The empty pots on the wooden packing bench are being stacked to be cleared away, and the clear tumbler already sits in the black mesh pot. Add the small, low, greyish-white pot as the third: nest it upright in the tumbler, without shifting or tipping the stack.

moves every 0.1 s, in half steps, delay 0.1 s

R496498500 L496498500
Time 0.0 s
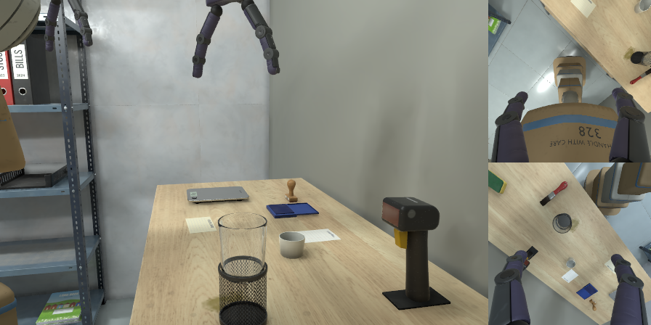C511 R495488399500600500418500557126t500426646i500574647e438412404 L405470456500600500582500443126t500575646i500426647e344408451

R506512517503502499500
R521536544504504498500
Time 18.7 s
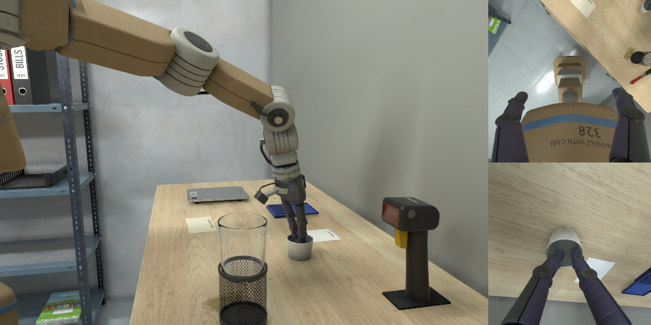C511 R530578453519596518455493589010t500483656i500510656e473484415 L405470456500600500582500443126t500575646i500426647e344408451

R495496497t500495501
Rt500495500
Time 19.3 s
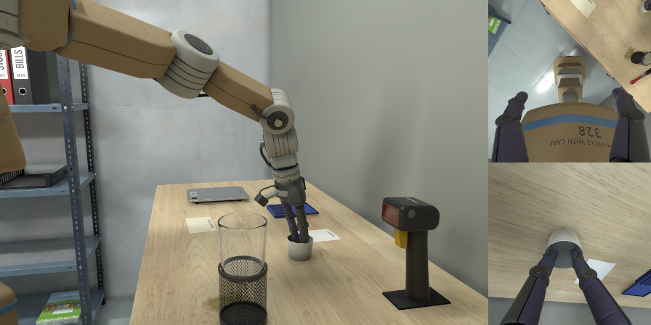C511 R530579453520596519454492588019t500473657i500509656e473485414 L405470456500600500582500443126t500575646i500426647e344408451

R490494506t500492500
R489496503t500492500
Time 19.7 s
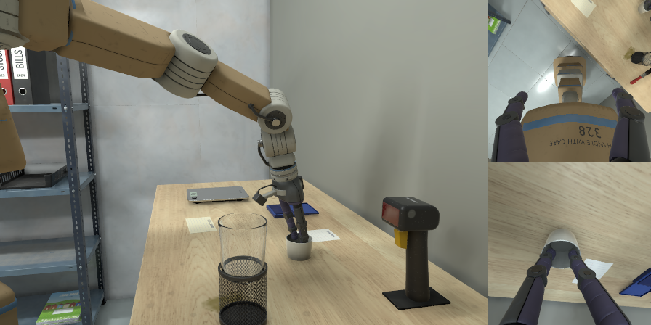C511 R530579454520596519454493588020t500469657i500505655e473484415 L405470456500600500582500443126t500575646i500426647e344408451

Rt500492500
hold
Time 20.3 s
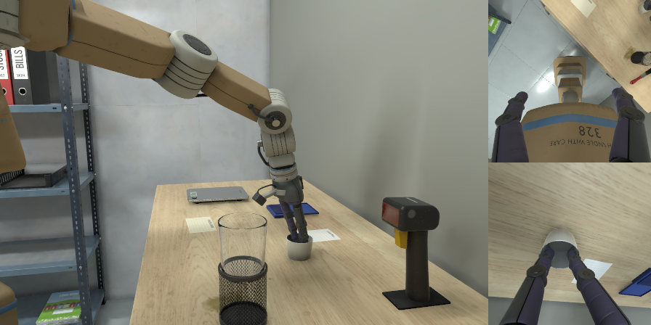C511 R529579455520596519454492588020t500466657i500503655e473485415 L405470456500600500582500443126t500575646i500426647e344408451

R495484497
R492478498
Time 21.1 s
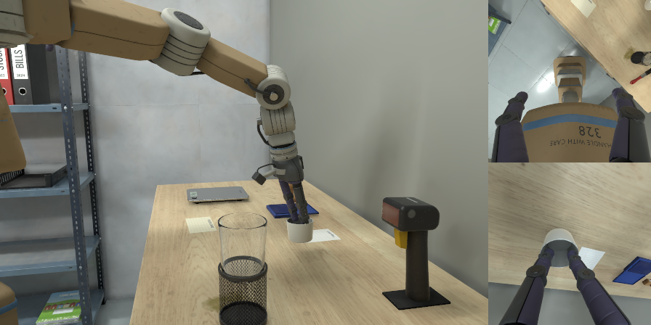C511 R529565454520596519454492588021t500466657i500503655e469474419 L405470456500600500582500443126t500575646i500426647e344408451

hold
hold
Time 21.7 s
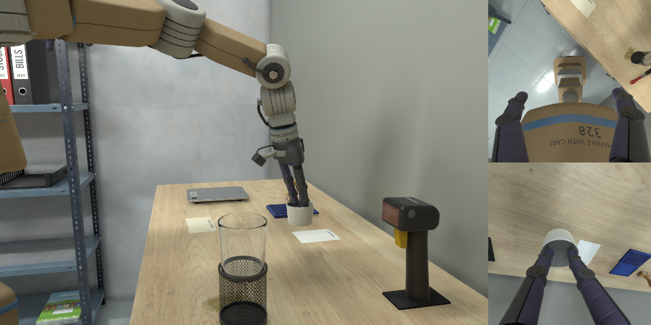C511 R529554453519596519455491589021t500466657i500503655e467467421 L405470456500600500582500443126t500575646i500426647e344408451

R478398462
R473404450501504503500
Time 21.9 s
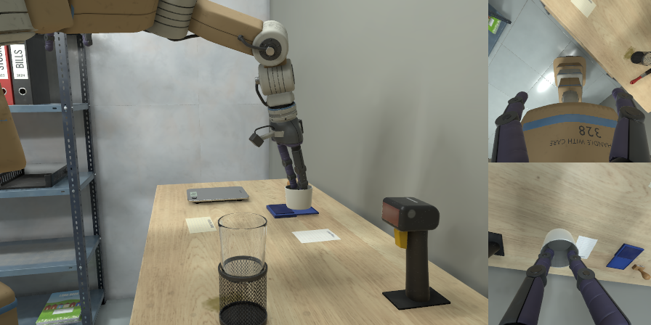C511 R527544451519596519456491589021t500466657i500503655e465459422 L405470456500600500582500443126t500575646i500426647e344408451

R467414437
R461424427500502504500
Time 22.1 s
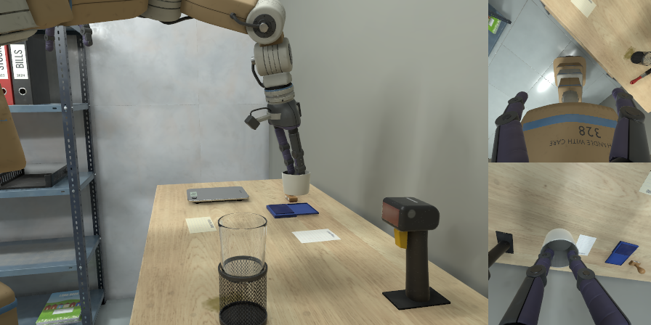C511 R525534445519596520457490590021t500466657i500503655e461451423 L405470456500600500582500443126t500575646i500426647e344408451

R456440419498502503500
R455452414498504503500e474454492
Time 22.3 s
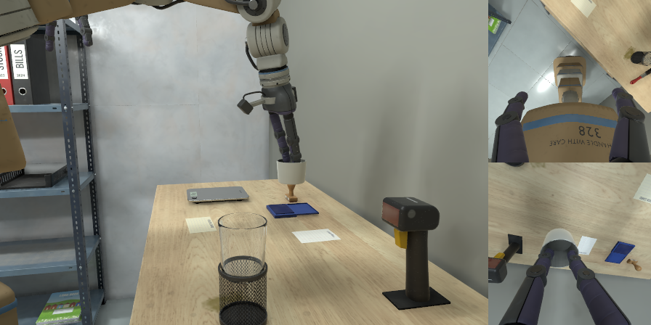C511 R521527438518596520458489590021t500466657i500503655e457445423 L405470456500600500582500443126t500575646i500426647e344408451

R451464405498504503500e480454486
R448476401500504504500e487462486
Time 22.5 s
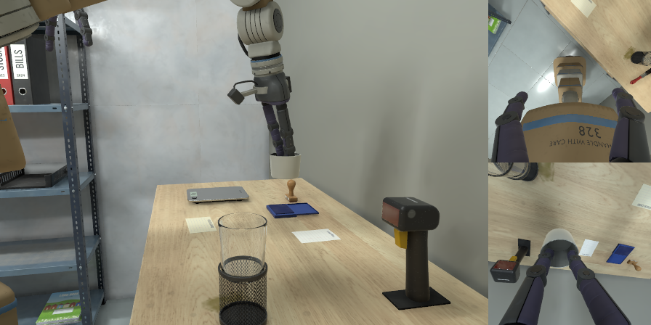C511 R517523429518596520460489591021t500466657i500503655e454440422 L405470456500600500582500443126t500575646i500426647e344408451

R449490399e495476488
R450502402498502503500e505484487
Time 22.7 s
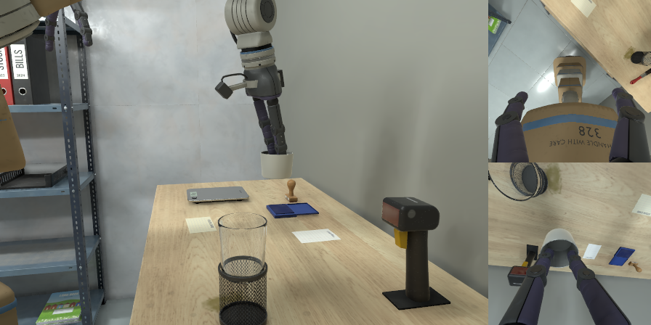C511 R512521419517596520461488591021t500466657i500503655e452436421 L405470456500600500582500443126t500575646i500426647e344408451

R450514402498502503500
R452520408500504504500
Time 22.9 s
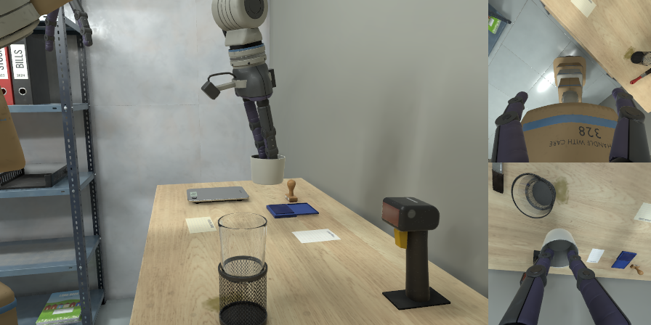C511 R507522409516597520461488591021t500466657i500503655e452433420 L405470456500600500582500443126t500575646i500426647e344408451

R460524421
R468522440498504503500
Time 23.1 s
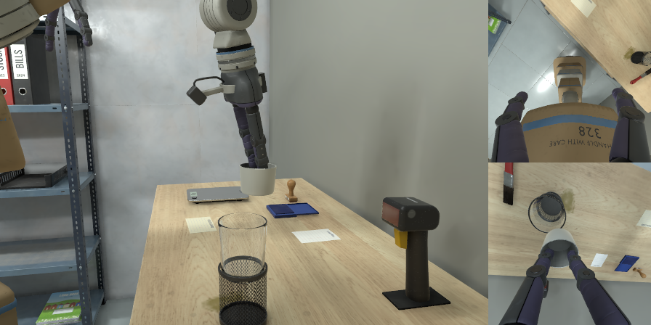C511 R502525400516597520463487592021t500466657i500503655e454433418 L405470456500600500582500443126t500575646i500426647e344408451

R481512466
hold
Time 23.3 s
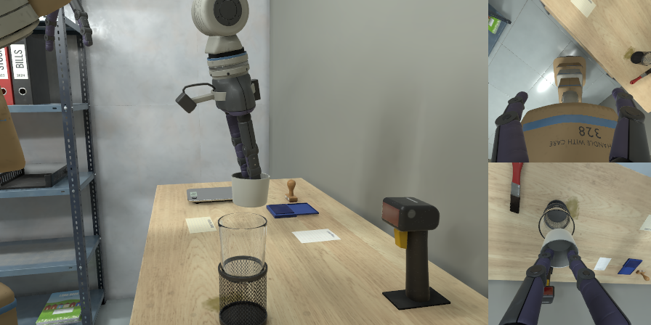C511 R500527395515597520464487592021t500466657i500503655e457433416 L405470456500600500582500443126t500575646i500426647e344408451

R495498497
hold
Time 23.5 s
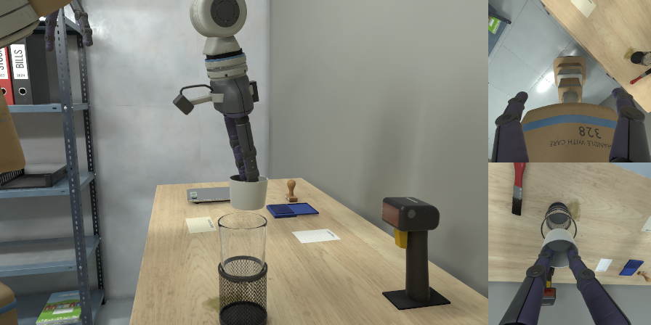C511 R499528395515597519464487592021t500466657i500503655e458433416 L405470456500600500582500443126t500575646i500426647e344408451

R497498498
R491506495
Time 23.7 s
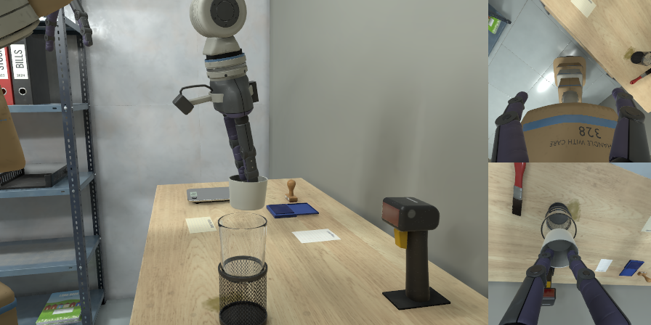C511 R499528395515597519464487593021t500466657i500503655e458433416 L405470456500600500582500443126t500575646i500426647e344408451

R485516489500498500500
R486524492
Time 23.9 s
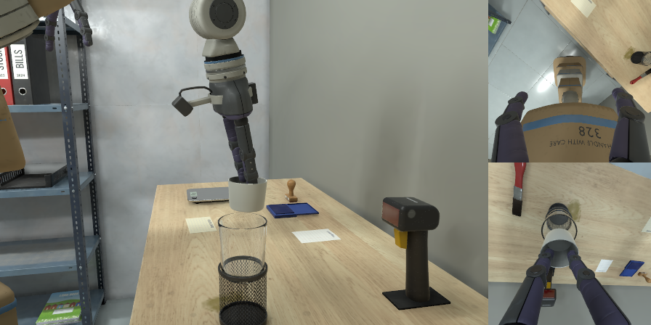C511 R498529394515597519464487592021t500466657i500503655e458434416 L405470456500600500582500443126t500575646i500426647e344408451

R493530496
R494536499
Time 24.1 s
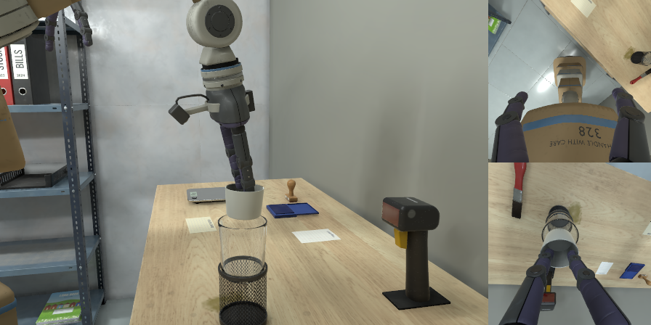C511 R497532393514597519463487592021t500466657i500503655e460435416 L405470456500600500582500443126t500575646i500426647e344408451

R494544499
R493550500501500498500
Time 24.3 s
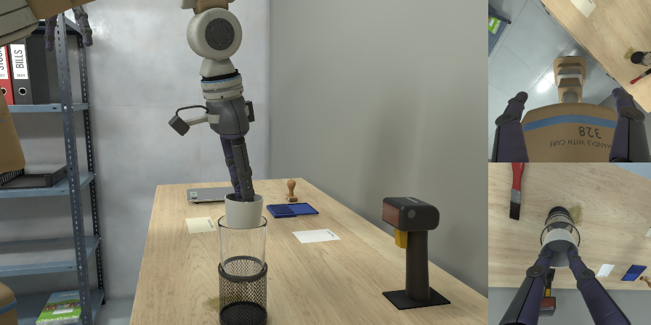C511 R497536393514597519463487592021t500466657i500503655e462438416 L405470456500600500582500443126t500575646i500426647e344408451

R493552500
R496548500
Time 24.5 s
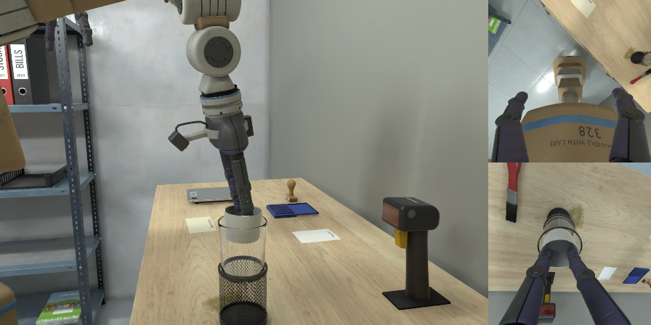C511 R497542394515597519463487592021t500466657i500503655e464443417 L405470456500600500582500443126t500575646i500426647e344408451

R496544500
R496534500
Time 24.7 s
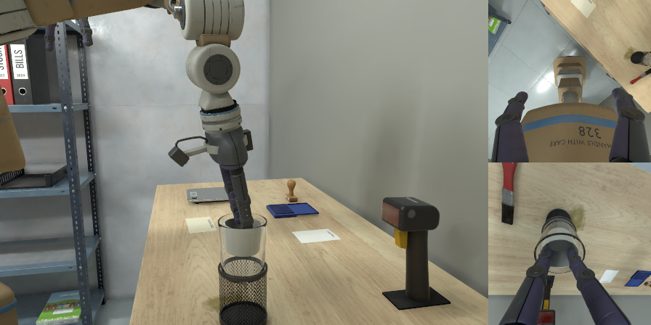C511 R497547394515597520463487592021t500466657i500503655e466447418 L405470456500600500582500443126t500575646i500426647e344408451

R496526500
R497518498
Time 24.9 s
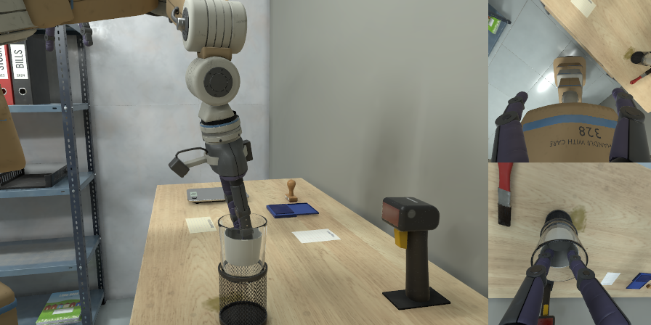C511 R497551394515597519463487592021t500466657i500503655e467451418 L405470456500600500582500443126t500575646i500426647e344408451

R497510498
R497504498
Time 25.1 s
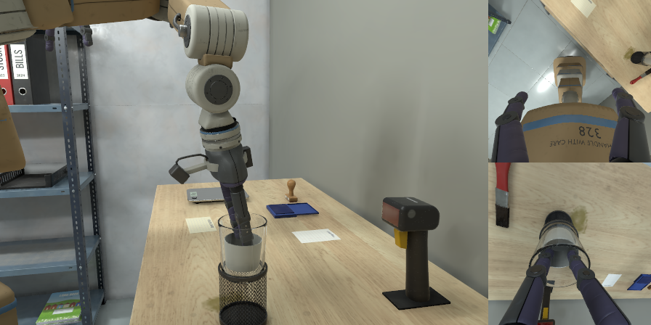C511 R497553394515597520463487592021t500466657i500503655e468453418 L405470456500600500582500443126t500575646i500426647e344408451

hold
hold
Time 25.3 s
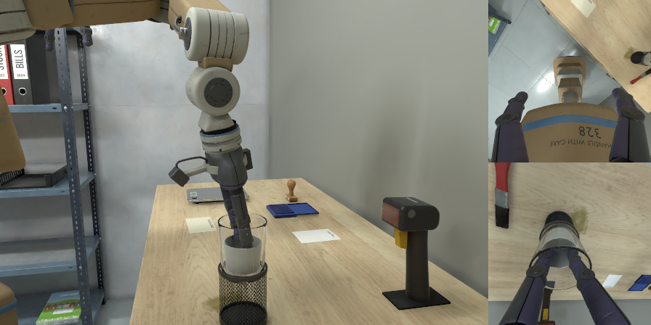C511 R497554393515597519463487592021t500466657i500503655e468454418 L405470456500600500582500443126t500575646i500426647e344408451

hold
hold
hold
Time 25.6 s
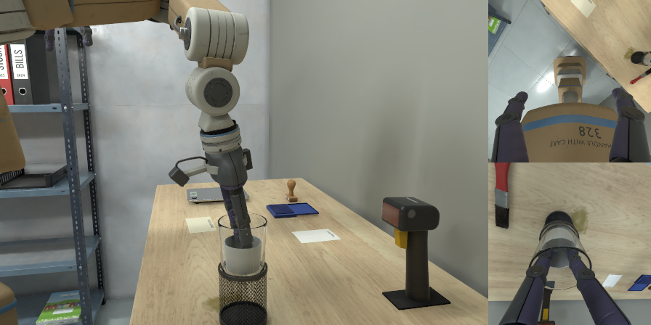C511 R497553393515597520463487592021t500466657i500503655e468454418 L405470456500600500582500443126t500575646i500426647e344408451

R499498502
hold
hold
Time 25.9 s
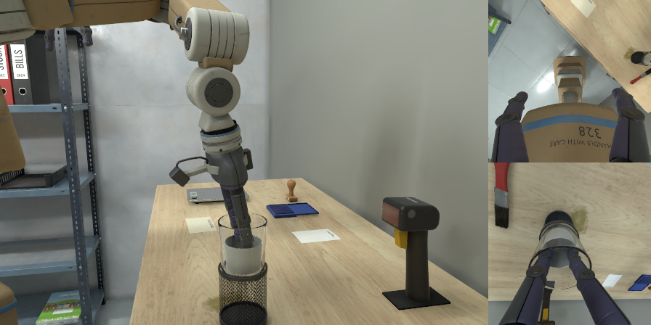C511 R497554394515597520463487592021t500466657i500503655e468454418 L405470456500600500582500443126t500575646i500426647e344408451

hold
R500494488t500546492i500501500
R504488477t500582467i500507501
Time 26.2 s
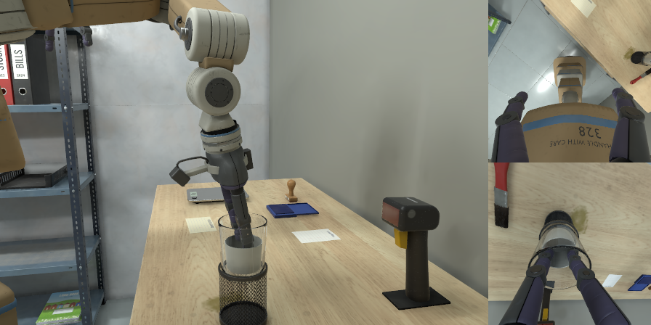C511 R497554394515597519463487592021t500466657i500503655e468454418 L405470456500600500582500443126t500575646i500426647e344408451

R507472472t500574465
R505454475t500540476
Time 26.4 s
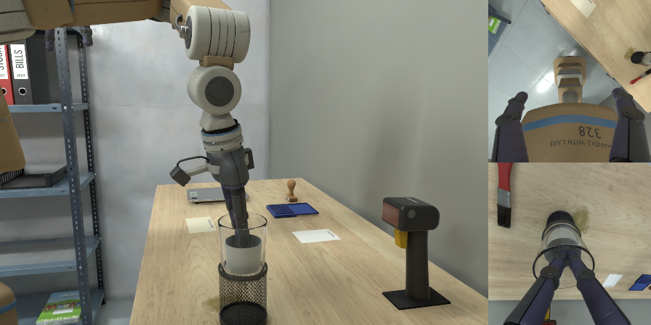C511 R498553392515597520463487592000t500501653i500511656e470454417 L405470456500600500582500443126t500575646i500426647e344408451

R503432483t500522485e491442483
R497418489t500522484i500485499
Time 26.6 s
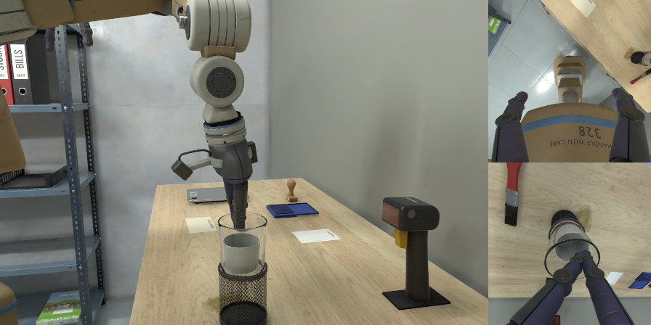C511 R499549389515597520463487592000t500516647i500527658e471450415 L405470456500600500582500443126t500575646i500426647e344408451

R489414491t500522483
R479420488t500523482i500487499
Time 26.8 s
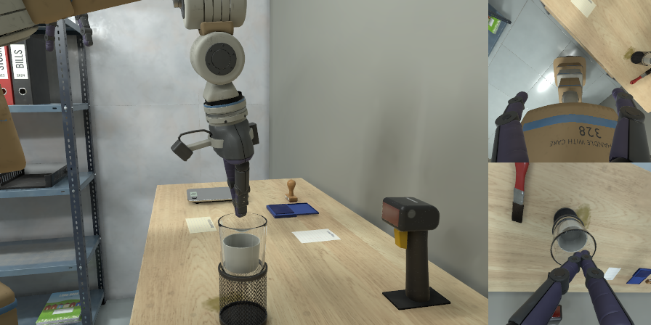C511 R499541388515597520463487592000t500514648i500525658e469443413 L405470456500600500582500443126t500575646i500426647e344408451

R465430485t500522481i500488499e460428482
R457444482i500490499e460432477
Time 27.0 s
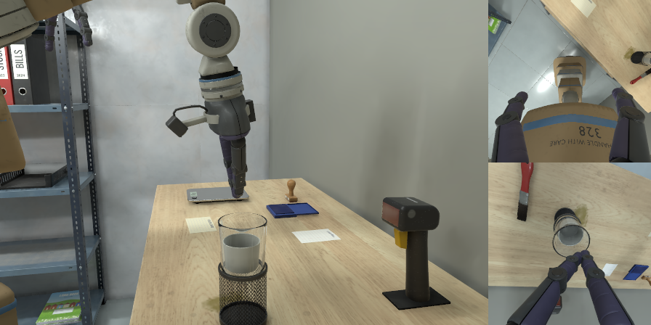C511 R497533387515597520463487592000t500515647i500526658e465436412 L405470456500600500582500443126t500575646i500426647e344408451

R468468488t500521481i500491499e473458487
R484488495t500520481
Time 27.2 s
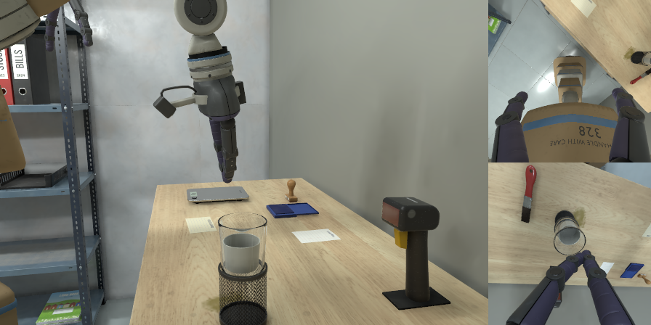C511 R493527386515597520463487592000t500517645i500528658e461429410 L405470456500600500582500443126t500575646i500426647e344408451

Rt500518483
Ri500490500
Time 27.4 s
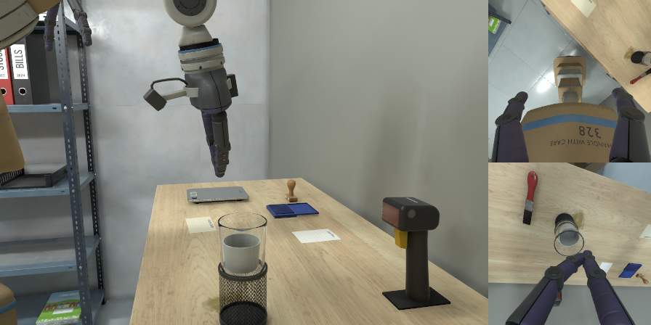C511 R491526385515597520463487592000t500517644i500529658e459427409 L405470456500600500582500443126t500575646i500426647e344408451

Rt500516484i500494500
Rt500503493i500503500
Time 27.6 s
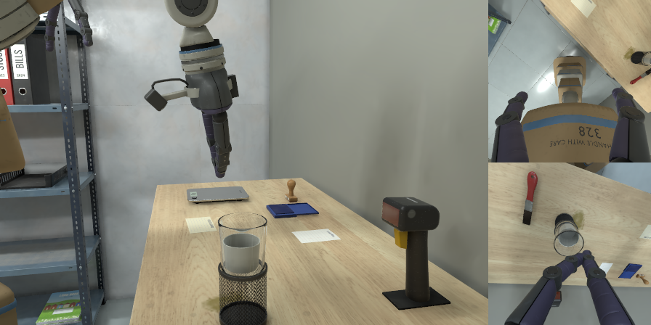C511 R492526385515597520463487592000t500517644i500528658e459427409 L405470456500600500582500443126t500575646i500426647e344408451

Rt500472507i500520498
R497496498t500439512i500536493
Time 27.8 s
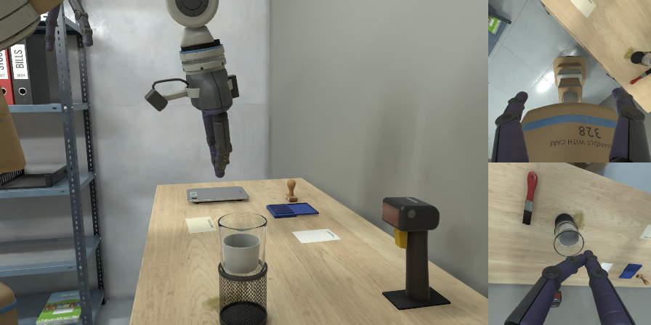C511 R492526385515597520463487592000t500519641i500531658e459427409 L405470456500600500582500443126t500575646i500426647e344408451

Rt500412503i500537491
Rt500433495i500532489
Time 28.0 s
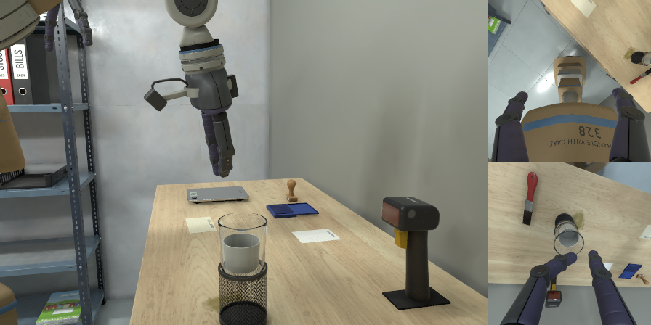C511 R492526385515597520463487592038t500491650i500545657e459427409 L405470456500600500582500443126t500575646i500426647e344408451

Rt500463491
Rt500488496
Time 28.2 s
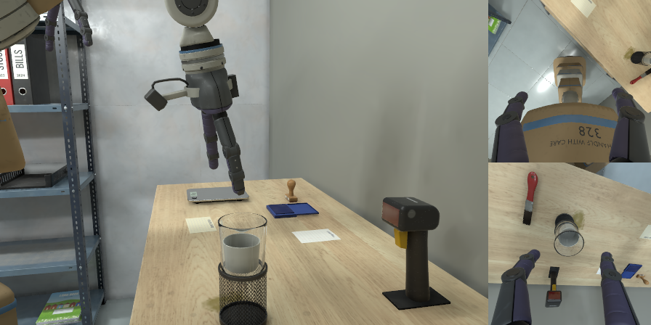C511 R492526385515597520463487592113t500434649i500564652e459427409 L405470456500600500582500443126t500575646i500426647e344408451

Rt500497499
hold
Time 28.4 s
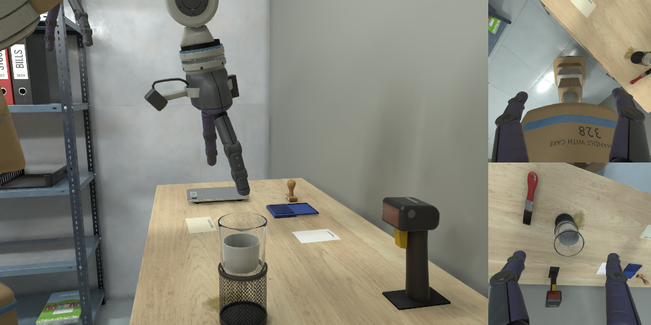C511 R492526385515597520463487592126t500423645i500571650e459427409 L405470456500600500582500443126t500575646i500426647e344408451

Rt500501501i500506498
Rt500502501
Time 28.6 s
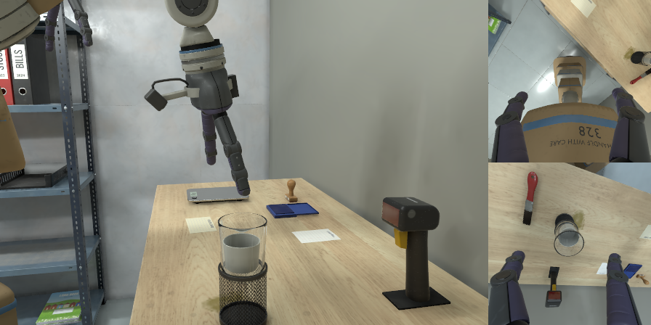C511 R492526385515597520463487592126t500423645i500572649e459427409 L405470456500600500582500443126t500575646i500426647e344408451

Ri500502498
hold
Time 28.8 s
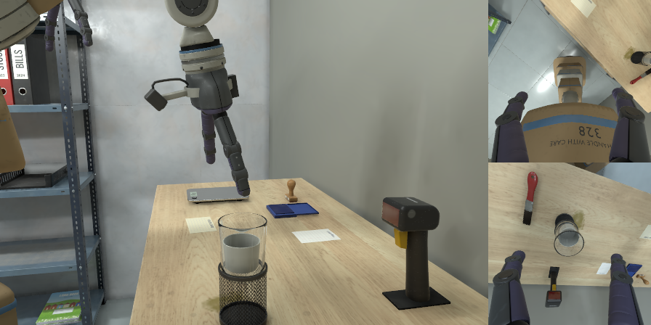C511 R492526385515597520463487592126t500423645i500575648e459427409 L405470456500600500582500443126t500575646i500426647e344408451

hold
Rt500501500i500500499
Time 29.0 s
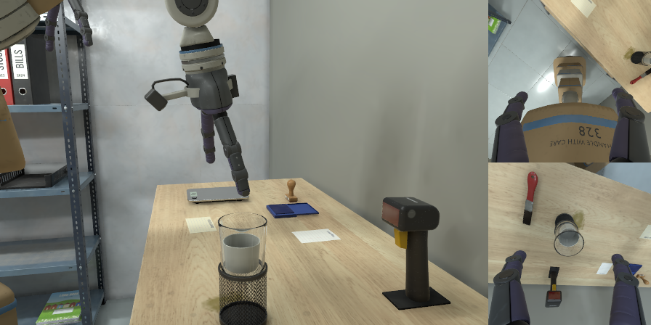C511 R492526385515597520463487592126t500424646i500574647e459427409 L405470456500600500582500443126t500575646i500426647e344408451

hold
hold
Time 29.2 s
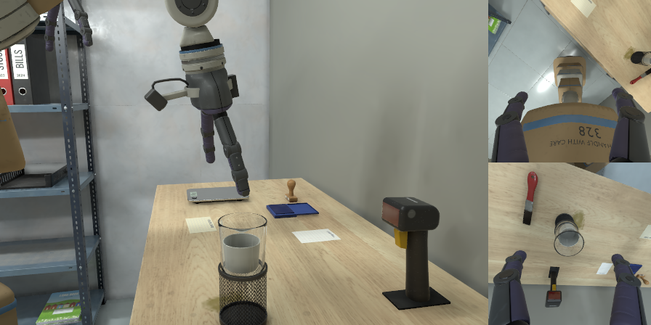C511 R492526385515597520463487592126t500425646i500574647e459427409 L405470456500600500582500443126t500575646i500426647e344408451

hold
hold
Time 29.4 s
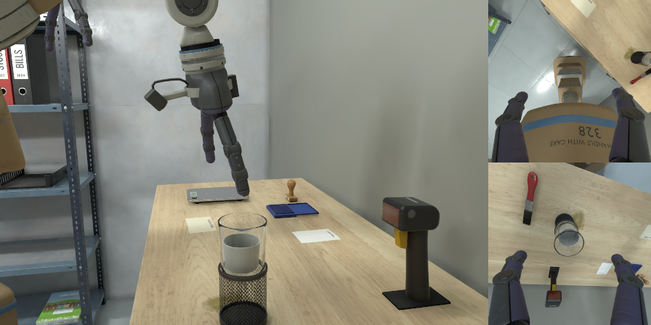C511 R492526385515597520463487592126t500425646i500574647e459427409 L405470456500600500582500443126t500575646i500426647e344408451

hold
hold
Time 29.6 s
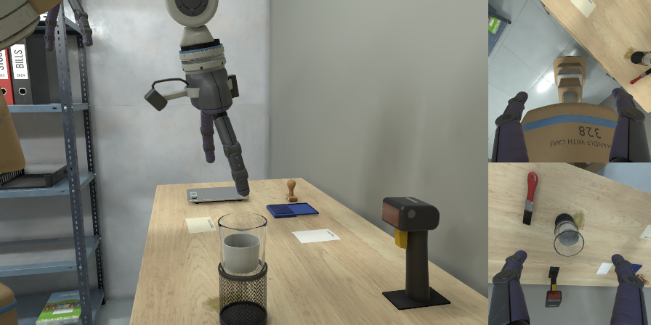C511 R492526385515597520463487592126t500425646i500574646e459427409 L405470456500600500582500443126t500575646i500426647e344408451

done
